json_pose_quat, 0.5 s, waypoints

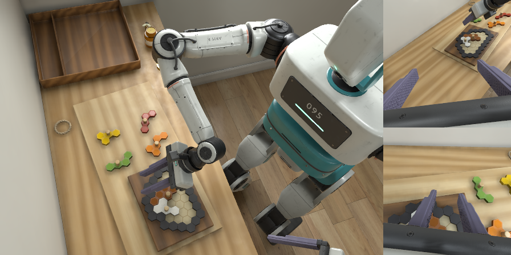R 542 -182 99, 61 -34 -72, -49 -87 0, 46. L 449 207 239, 45 -66 -60, -84 -54 -4, 128. Base. Camera 714 142 1083, -36 -35 -87, -79 60 8
{"right": {"position": [0.542, -0.182, 0.099], "rotation": [0.092, 0.898, -0.234, 0.362], "gripper": 0.046}, "left": {"position": [0.449, 0.207, 0.239], "rotation": [0.200, 0.779, -0.438, 0.402], "gripper": 0.128}, "base": [0.000, 0.000, 0.000]}

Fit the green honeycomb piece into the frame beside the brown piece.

{"right": {"position": [0.566, -0.312, 0.073], "rotation": [0.139, 0.860, -0.347, 0.348]}, "left": {"position": [0.449, 0.208, 0.239]}}
